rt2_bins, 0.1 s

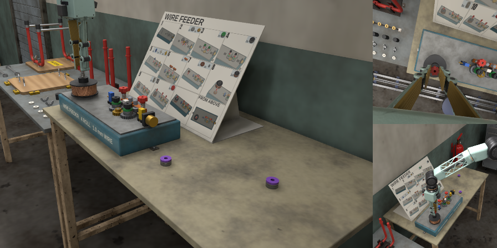R 795 598 1014, 0 0 -100, 12 -99 0, 28. Base. Camera 309 -644 1308, 57 73 -38, 79 -61 1

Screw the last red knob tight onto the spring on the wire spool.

0 128 128 128 128 128 96 254 128 128 128
